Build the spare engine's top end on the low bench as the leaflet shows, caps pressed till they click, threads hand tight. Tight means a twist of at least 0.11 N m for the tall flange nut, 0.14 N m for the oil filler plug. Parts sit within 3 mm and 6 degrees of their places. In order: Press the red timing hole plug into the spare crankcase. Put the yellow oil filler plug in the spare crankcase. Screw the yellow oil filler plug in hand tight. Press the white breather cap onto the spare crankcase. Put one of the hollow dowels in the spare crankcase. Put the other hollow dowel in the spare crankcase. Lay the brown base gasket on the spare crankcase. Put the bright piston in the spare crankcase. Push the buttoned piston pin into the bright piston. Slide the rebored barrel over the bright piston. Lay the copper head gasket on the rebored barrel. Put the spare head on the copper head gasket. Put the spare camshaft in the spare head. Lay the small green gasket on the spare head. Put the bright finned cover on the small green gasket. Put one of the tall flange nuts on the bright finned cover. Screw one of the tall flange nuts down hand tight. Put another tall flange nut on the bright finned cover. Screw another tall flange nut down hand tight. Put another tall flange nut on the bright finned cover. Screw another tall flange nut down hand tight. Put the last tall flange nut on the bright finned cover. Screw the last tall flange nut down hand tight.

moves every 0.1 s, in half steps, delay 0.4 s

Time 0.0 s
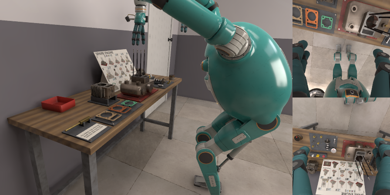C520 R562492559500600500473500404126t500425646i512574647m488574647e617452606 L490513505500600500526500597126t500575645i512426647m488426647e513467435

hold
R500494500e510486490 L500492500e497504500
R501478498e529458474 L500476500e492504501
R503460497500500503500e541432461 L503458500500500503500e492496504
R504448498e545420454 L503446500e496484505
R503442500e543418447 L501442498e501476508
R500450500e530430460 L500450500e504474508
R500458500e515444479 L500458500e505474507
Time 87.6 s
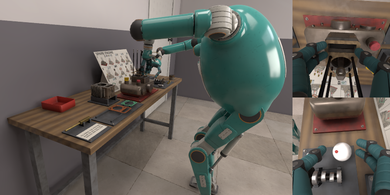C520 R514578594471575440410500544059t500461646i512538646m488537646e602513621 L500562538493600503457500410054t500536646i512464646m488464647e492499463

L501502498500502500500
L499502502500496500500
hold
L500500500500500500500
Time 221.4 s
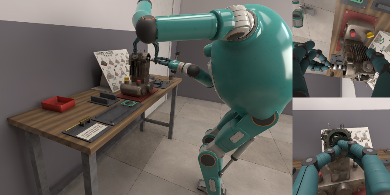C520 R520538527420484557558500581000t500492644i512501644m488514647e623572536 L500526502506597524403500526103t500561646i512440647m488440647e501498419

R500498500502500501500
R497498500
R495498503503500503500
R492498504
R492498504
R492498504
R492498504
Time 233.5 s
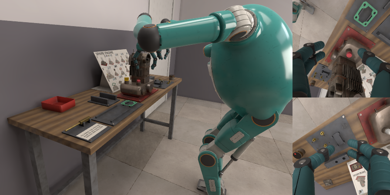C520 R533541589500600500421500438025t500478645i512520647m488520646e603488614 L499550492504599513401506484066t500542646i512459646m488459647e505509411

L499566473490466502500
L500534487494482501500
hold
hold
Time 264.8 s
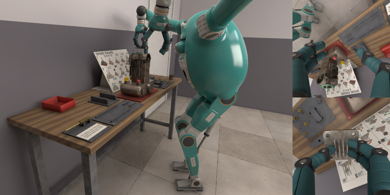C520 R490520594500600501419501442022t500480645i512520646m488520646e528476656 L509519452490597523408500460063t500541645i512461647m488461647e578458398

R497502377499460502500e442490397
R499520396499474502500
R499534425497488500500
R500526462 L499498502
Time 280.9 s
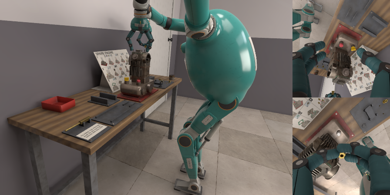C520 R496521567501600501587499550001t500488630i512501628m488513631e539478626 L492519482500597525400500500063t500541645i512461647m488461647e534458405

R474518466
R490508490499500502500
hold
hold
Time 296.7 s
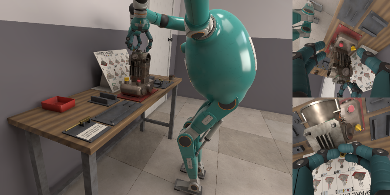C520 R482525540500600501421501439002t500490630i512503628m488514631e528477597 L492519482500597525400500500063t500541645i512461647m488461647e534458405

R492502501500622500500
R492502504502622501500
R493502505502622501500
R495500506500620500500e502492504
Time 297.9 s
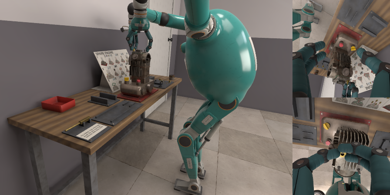C520 R479526541500600501538499593001t500490630i512503628m488514631e529474597 L492519481500597525400500500063t500541645i512461647m488461647e534458405

R499500502500468500500t500502499m500498499
R500500500500434500500t500499500i500501500m500501500
R500500497500398500500t500498500i500502500m500502500
R501500496500382500500t500497499i500504500m500504500e500502497
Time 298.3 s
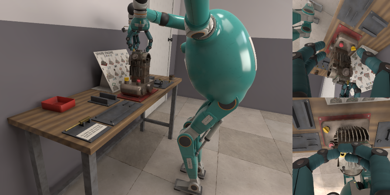C520 R479526541500600500543500590001t500490630i512503628m488514631e529474597 L492519481500597525400500500063t500541645i512461647m488461647e534458405

R504502495500378500500t500497499i500504500m500504500
R505500497502378501500m500502500
R505500497500378500500t500498500m500498500
R505500497500380500500t500499500i500505501m500497500e500500500
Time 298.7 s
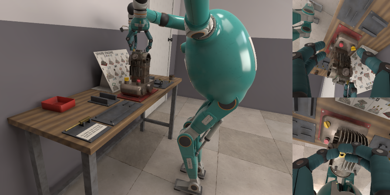C520 R479525541500600500487500599004t500488630i512504628m488515631e528475596 L491519482500597525400500500063t500541645i512461647m488461647e534458405

R504500498500378500500i500505502m500497500
R506498499500378500500i500505502
R507502501500380500500
R506500502500380500500i500502501e501500506
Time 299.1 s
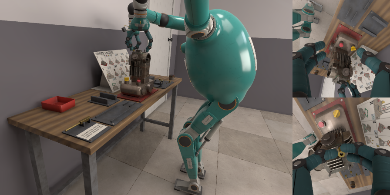C520 R480526540501600501415500553010t500485629i512507628m488516631e528476596 L492519482500597525400500500063t500541645i512461647m488461647e534458405

R505500504500380500500
R503500505500380500500t500501500i500501501
R502500504500378500500
R501500506500378500500e502500507
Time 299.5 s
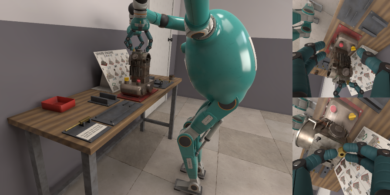C520 R481526540500600501406500466011t500485629i512512630m488514631e528477597 L492519482500597525400500500063t500541645i512461647m488461647e534458405

R501500506500378500500
R499500507500380500500
R498502506501380498500
R496500505500380500500e500498500
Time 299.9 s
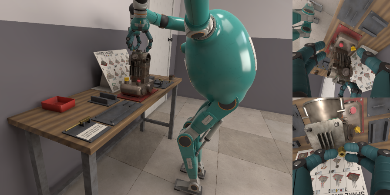C520 R482525541500600501457501410011t500485629i512513631m488514631e528478598 L492519482500597525400500500063t500541645i512461647m488461647e534458405

R495500503500378500500
R495498503500378500500
R494500501500380500500
R493500499499378502500e500498500
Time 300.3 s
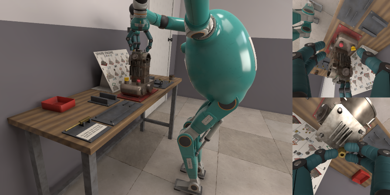C520 R481526542500600501553501415011t500486629i512513631m488514631e528479598 L492519482500597525400500500063t500541645i512461647m488461647e534458405

R496502499500386500500
R497500500500430500500m500499499
R498498499500474500500
hold
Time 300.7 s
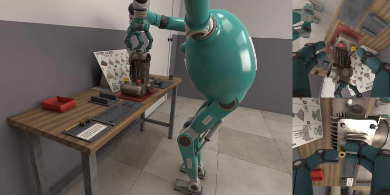C520 R480525542500600501599500488011t500486629i512513631m488514631e528479598 L492519482500597525400500500063t500541645i512461647m488461647e534458405

hold
R500502500500502500500t500504500i500496500m500496500
R500502500500506500500t500505500i500495500
R500500500500514500500i500495500m500500501
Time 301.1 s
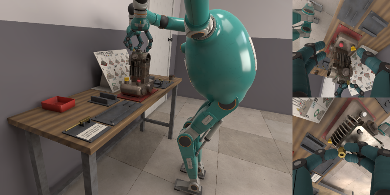C520 R480525542500600501595500531011t500486629i512513631m488514630e528479598 L492519482500597525400500500063t500541645i512461647m488461647e534458405

R500500500500526500500t500499500i500495500m500501500
R503502500500562500500t500500499m500499499
R506502502500598500500t500502498i500499498m500496498e502496507
R507500501500616500500t500505497i500498497m500494497
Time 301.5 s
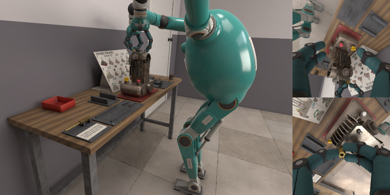C520 R480525542500600501597500526006t500488630i512509631m488513631e528479598 L492519482500597525400500500063t500541645i512461647m488461647e534458405

R506500499500620500500t500506497i500497497m500493497
R505502497500622500500
R504502495500622500500e498496499
R502502494500622500500
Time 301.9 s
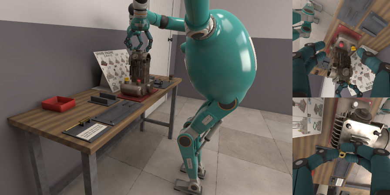C520 R481526543500600501597500475005t500488629i512506630m488513631e528479598 L492519482500597525400500500063t500541645i512461647m488461647e534458405

R502502494500620500500
R499502494501620498500
R499502494500622500500e501494496
R497502495500622500500
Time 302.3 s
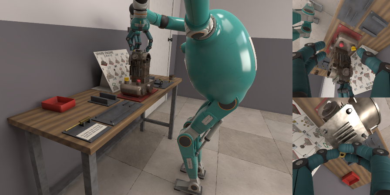C520 R482525542500600501541501409003t500488629i512504628m488514631e528478599 L492519482500597525400500500063t500541645i512461647m488461647e534458405

R497502495500622500500
R494502495500620500500
R493502497500620500500e499494494
R493502499500622500500e499490494
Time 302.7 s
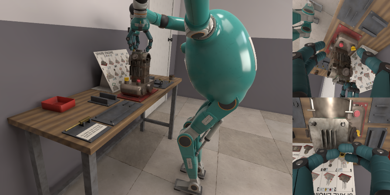C520 R482525541500600501445501416003t500489629i512504628m488514631e528477597 L492519482500597525400500500063t500541645i512461647m488461647e534458405

R493500499500622500500
R492500501500620500500
R493502502499620502500
R493500505500620500500e500494500
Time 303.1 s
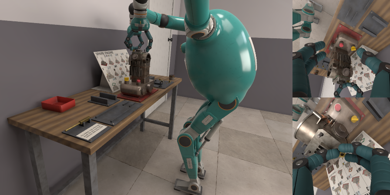C520 R481526540500600501400501491003t500489629i512504628m488514631e528477596 L492519482500597525400500500063t500541645i512461647m488461647e534458405

R493500505500622500500e502490501
R495500506500622500500e502492504
R497500507500622500500e504496508
R499500507500620500500e502494507
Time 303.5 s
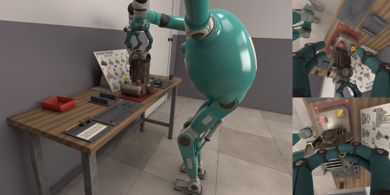C520 R480526540500600501430500571003t500488630i512504628m488513631e528476595 L492519482500597525400500500063t500541645i512461647m488461647e534458405

R499500507500612500500
R501500506500572500500
R500500503500526500500
hold
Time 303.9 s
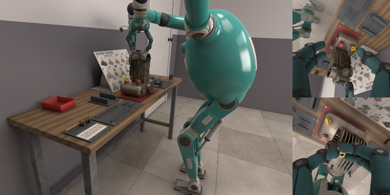C520 R479526541500600500512500599003t500488630i512504628m488513631e528475596 L492519481500597525400500500063t500541645i512461647m488461647e534458405

hold
R500500500500488500500t500505497m500494497
R500500500500470500500t500502499m500498499
R500500497500434500500t500499500i500501500m500501500
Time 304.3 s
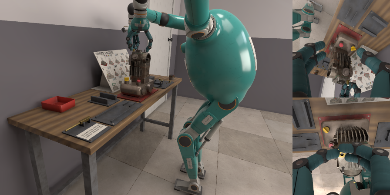C520 R479526541500600500543500590003t500488630i512504628m488513631e529475597 L492519481500597525400500500063t500541645i512461647m488461647e534458405

R501500496500400500500t500498500i500502500m500503500
R502502494500384500500t500496500i500504500m500504500e500502497
R502502494500378500500t500497500m500502500
R504500495500378500500m500499500
